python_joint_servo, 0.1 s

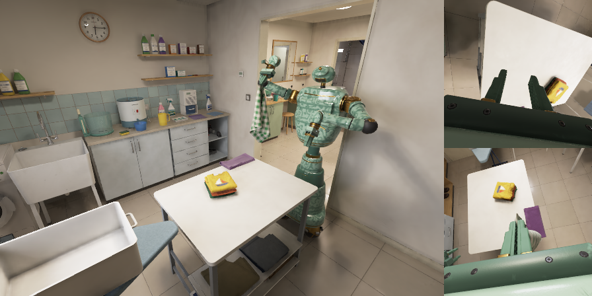R joints 125 54 -70 106 134 -130 -82, 455 -279 1467, 67 0 -74, 0 -100 0, 2. L joints 74 45 -77 123 89 -109 20, 459 168 1088, 43 -1 -90, 90 1 43, 39. Torso joints 439. Base. Camera 1723 829 1637, -57 -72 -40, -78 62 -2
right.servo_j([2.185, 0.936, -1.213, 1.841, 2.347, -2.273, -1.437])
right.gripper.move(0.002)
left.servo_j([1.300, 0.781, -1.342, 2.142, 1.558, -1.896, 0.341])
left.gripper.move(0.039)
torso.move(0.439)
base.move(0.000, 0.000, 0.000)

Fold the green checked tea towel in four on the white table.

right.servo_j([2.184, 0.938, -1.213, 1.840, 2.345, -2.273, -1.439])
right.gripper.move(0.000)
left.servo_j([1.301, 0.778, -1.343, 2.140, 1.559, -1.897, 0.342])
base.move(0.000, 0.039, 0.000)
